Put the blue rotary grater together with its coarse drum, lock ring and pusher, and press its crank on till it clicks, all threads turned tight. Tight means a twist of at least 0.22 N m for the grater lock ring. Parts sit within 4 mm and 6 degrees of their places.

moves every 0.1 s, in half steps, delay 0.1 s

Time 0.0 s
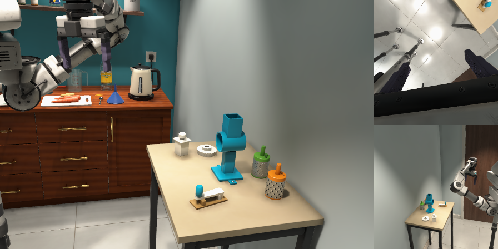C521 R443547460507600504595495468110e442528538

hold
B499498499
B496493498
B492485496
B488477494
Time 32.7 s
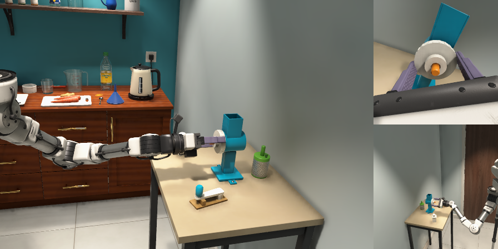C521 R539610498597501525522450416076e403638517

hold
R502500500504500500500
hold
hold
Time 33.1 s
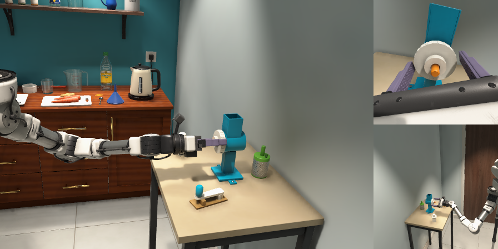C521 R539610498597500525524461411089e404634520

hold
R498500500476500494500
R498500500449500486500
R500500500417500478500
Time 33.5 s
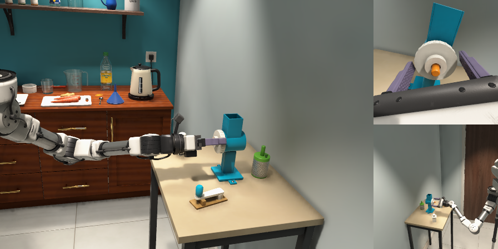C521 R539609498597501525522446419089e404638517

R500500500396500471500
R500500500386500468500
R500500500384500468500
R500500500384500468500
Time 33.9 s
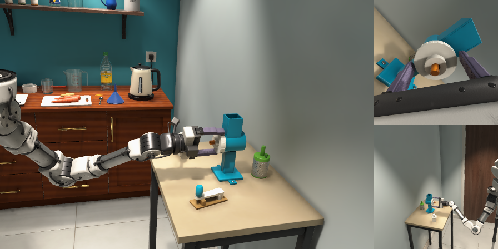C521 R539609498597500525508405471090e404649504

R500502500384498468500
R500502500384498468500
R500500500384500468500
R498500500384500468500e507514456
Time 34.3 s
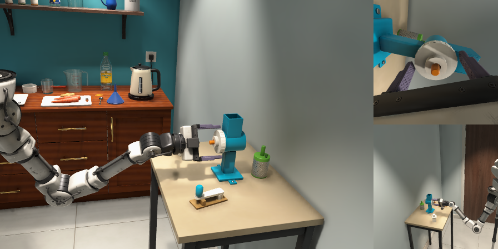C521 R539608498597500525484422560090e407659484

R498498500384500468500
R500498500384500468500
R502500498384500468500
R500500500384500468500
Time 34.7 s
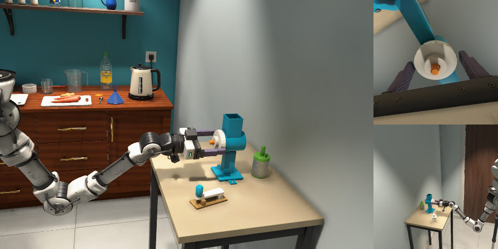C521 R539608498597499525475496597090e409661477

R500500500384500468500
R500498500382500468500
R500500500382500468500
R500500500384500468500
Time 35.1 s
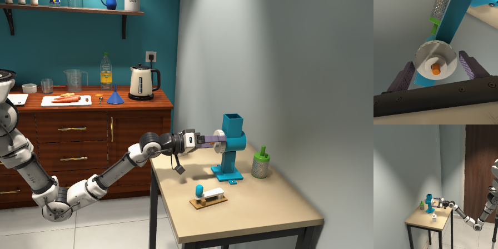C521 R539608498597499525482566573090e410661472

R500500500388500470500
R500500500405500476500
R500500500429500481484
R500500500461500489500
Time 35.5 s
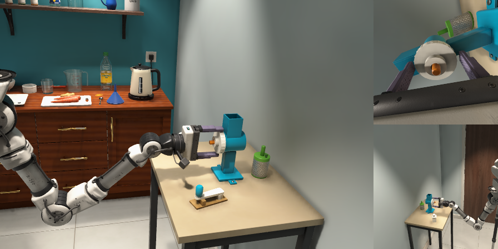C521 R539608498597499525500600504089e411662468

hold
hold
hold
hold
R500500500504500500496
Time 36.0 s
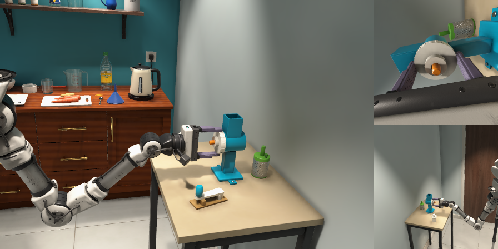C521 R539608498597499525501600498077e411662467

R500500500524500506500
R500500500549500513500e497500514
R500500500581500522500
R500500500604500527500
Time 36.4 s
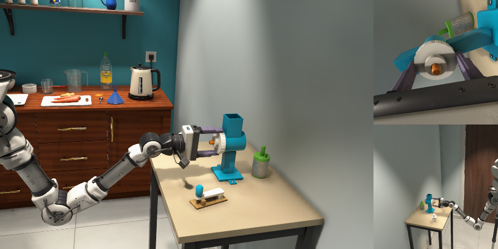C521 R539608498597499525493595530077e411662470

R500500500616500532500
R500500500618500532500
R500500500616500532500
R500500500616500532500e492494530
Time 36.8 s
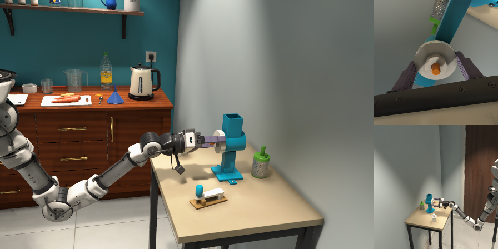C521 R539608498597500526478549585077e410661472

R500500500618500532500
R500500500618500532500
R500500500616500532500
R500500500616500532500e491490541
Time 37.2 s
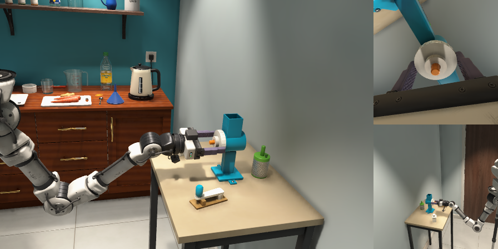C521 R539608498597500526477455586077e408660480

R500500500618500532500
R500500500618500532500
R500500500618500532500e488476561
R500498500616500532500
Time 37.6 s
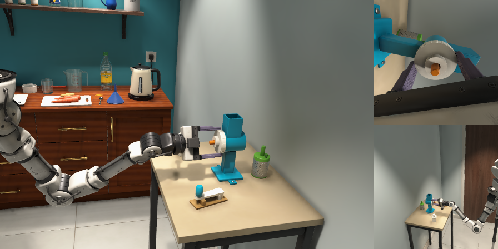C521 R539608498597500526494403523077e406656491

R500498500616500532500
R500498500616500532500
R500498500616500532500
R500498500612500532500e495420596
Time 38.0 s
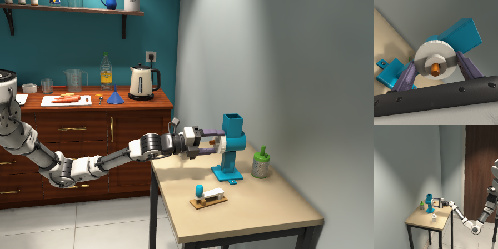C521 R539609498597500526515419443077e404647507

R500498500594500526500
R500498500569500519513
R500498500537500511500
hold
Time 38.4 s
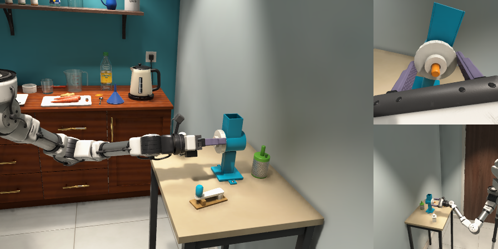C521 R539610498597500525523459412077e404636519

R500498500502500500500
hold
hold
R500502500476500494500
R500502500449500486500
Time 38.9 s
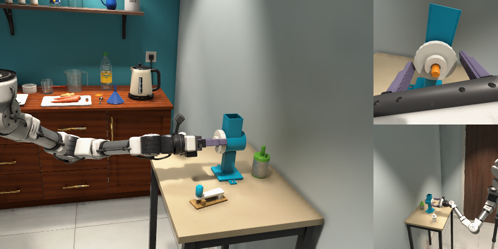C521 R539609499597500525523461411090e404635519

R500502500417500478500
R500500500396500471500
R500500498386500468500
R500500500384500468500
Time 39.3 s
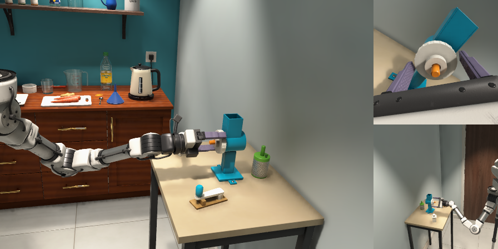C521 R540609498597500525513413452090e405649503

R500500500384500468500
R500500500384500468500
R500502500384500468500
R500500500384498468500
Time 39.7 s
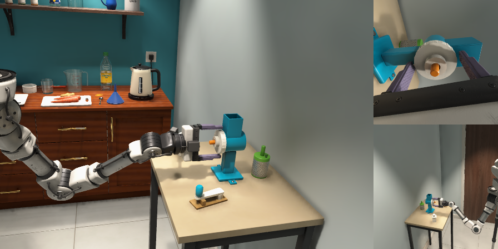C521 R540608498597500525494403523090e406656491

R500500500384498468500
R500500500384500468500
R500500500384500468500
R500500500384500468500
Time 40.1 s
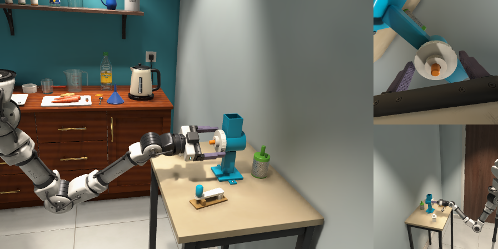C521 R540608498597499525477455586090e408660479

R500498498382500468500
R500500500382500468500
R500498500384500468500e505504482
R500500500384500468500
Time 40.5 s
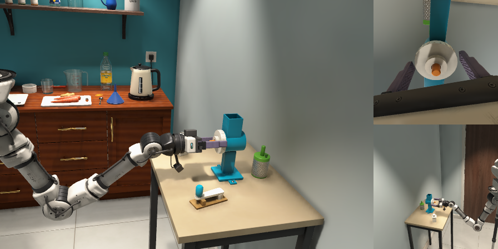C521 R540608498597499525477539589090e410661473

R500500500382500468500
R500500500386500470500
R500500500405500476500
R500500500431500481484
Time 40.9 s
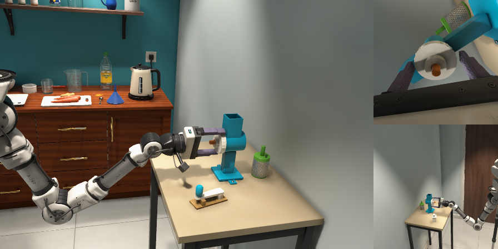C521 R540608498597500525495598522090e412662468

R500500500463500489500
R500500500486500495500
hold
R500500500504500500500
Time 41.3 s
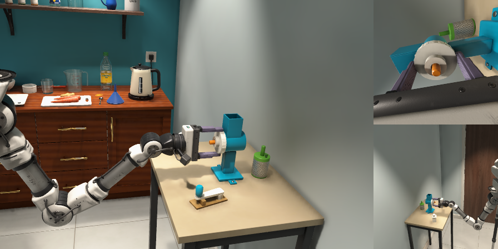C521 R540608498597499525501600498077e412662468

R500500500522500505500
R500500500545500511495
R500500500575500519500
R500500500596500527500
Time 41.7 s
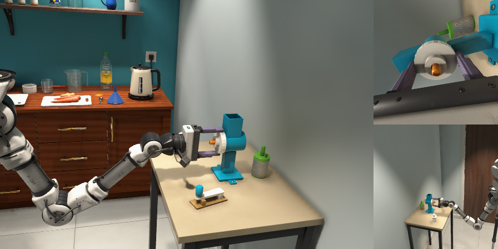C521 R540608498597499525496598519077e411662469

R500500500608500529500
R500500500610500530500e492498526
R500500500610500530500
R500500500610500530500
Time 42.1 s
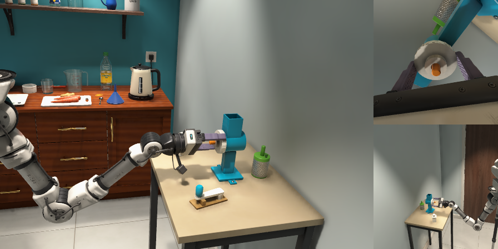C521 R540608498597500526480563575077e411661472

R500500500610500530500
R500500500610500530500
R500500500610500530500e492494534
R500500500612500530500
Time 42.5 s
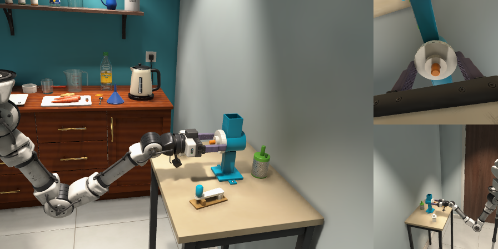C521 R540608498597500526474487596077e410660477

R500500500612500530500
R500500500610500530500
R500500500610500530500e489482549
R500500500610500530500
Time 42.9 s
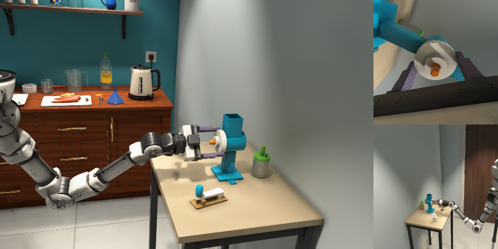C521 R540608498597499526487413548077e407657488

R500500500610500530500
R500498500608500529500
R500498500602500529500e491456576
R500498500592500526500
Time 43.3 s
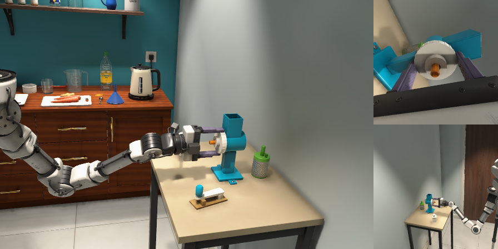C521 R540609498597500526507404473077e405651501

R500498500579500521500
R500498500567500519500
R500498500561500516500
R500498500559500516500
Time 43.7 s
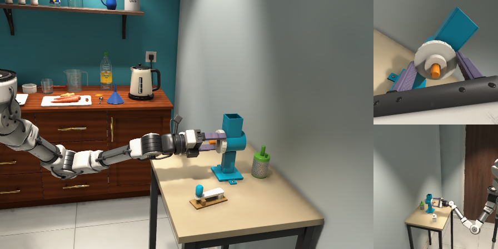C521 R540609498597500525518429432077e404644510

R500500498549500513500
R500502498539500511500
R500500500524500508500
hold
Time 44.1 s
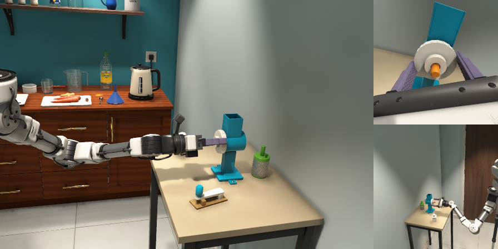C521 R540610498597500526523457413078e404637518

hold
hold
R500498500502500500517
hold
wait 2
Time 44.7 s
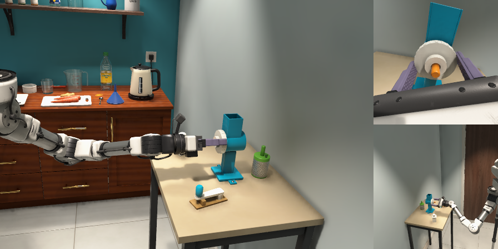C521 R540609499597501525524461411077e404635519

hold
hold
hold
hold
R490502497
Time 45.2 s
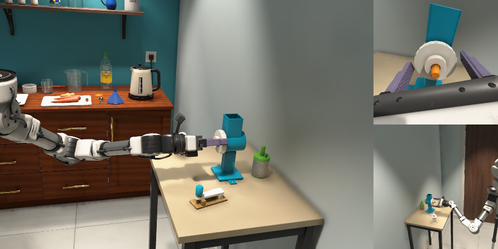C521 R540609499597501525524461411094e404635519

R476502492
R457502489500502504500
R445502490499502510466
R442506502497502522500
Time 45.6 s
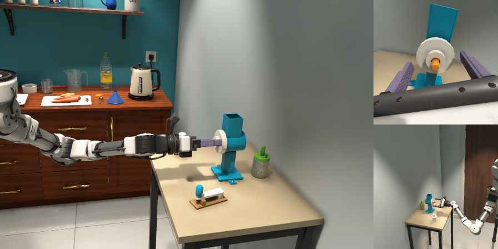C521 R532610497597504525524462411094e398636520

R449510515494502536500
R458510535493502548500
R463508550492500552500
R466506562494496554500
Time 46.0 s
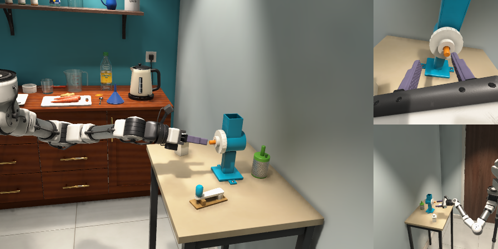C521 R523612502593529524533466412060e395625529

R467502570494494554500
R467496576494492554500
R465494580492492552500
R465494578492492552500
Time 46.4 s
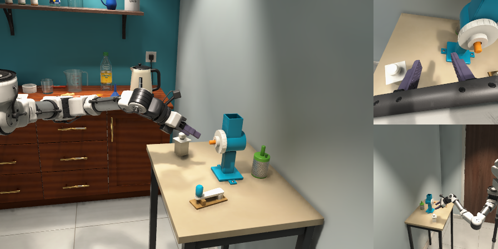C521 R516612517575561526548478415060e394602539

R465494576492490552500
R465496568494490552500
R466502556495492548500
R473506538496494536500
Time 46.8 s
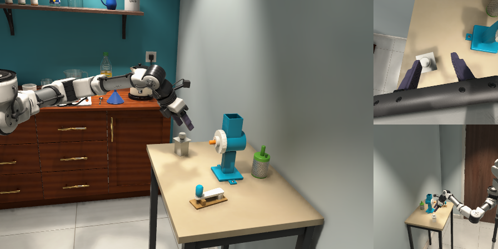C521 R509611533546585527559494420060e398586541

R483508521496494524500
R491506509
hold
hold
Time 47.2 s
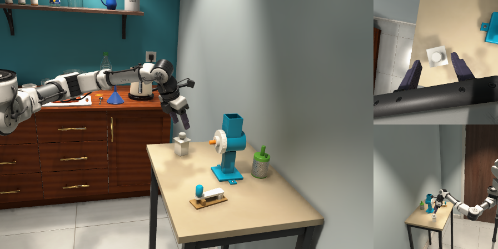C521 R505612537532591527562501422060e402581541

hold
R502516502
R506532504
R508550507
R510558507
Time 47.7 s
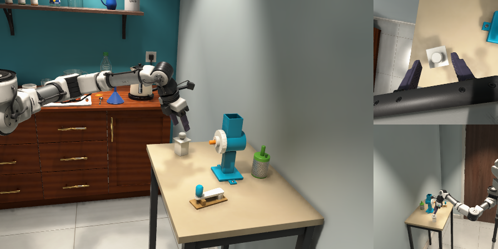C521 R506615537532591527562501422060e401582541

R508546507
R506528502e498508500
R502510502
hold
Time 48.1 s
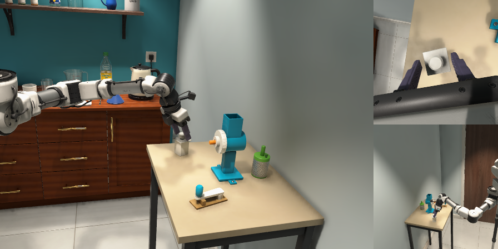C521 R507624538533591527562501422060e402587541

hold
R500500500500500502460
R500500500500500502460
R500500500500500500460
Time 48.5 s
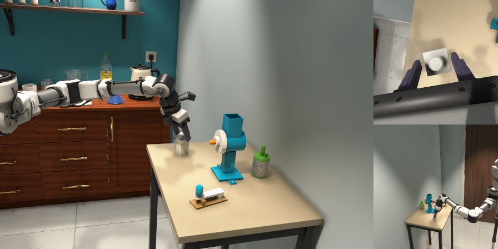C521 R507624538532591527562501422060e402586541

R500500500500500500460
R500500500500500500460
R500500500500500500472
hold
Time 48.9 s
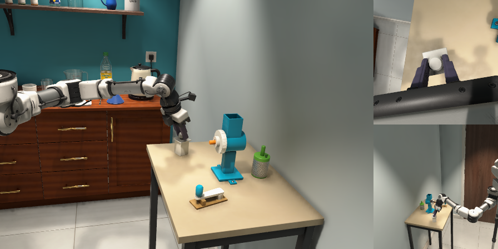C521 R507624538532591527562501422026e402586541

hold
R500490500
R500472500
R500456500
R500450498
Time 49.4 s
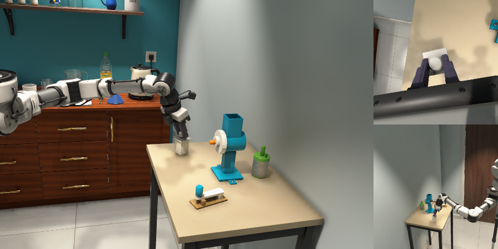C521 R507621539532591527562501422026e402584541

R500460500
R500480500
hold
hold
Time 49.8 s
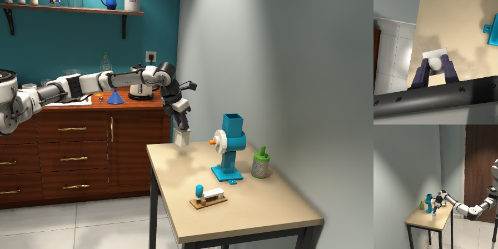C521 R507614538532591527562501422026e403582541

R507488492500506500500
R515472483500512500500
R530446470500518500500
R543424459500520502500
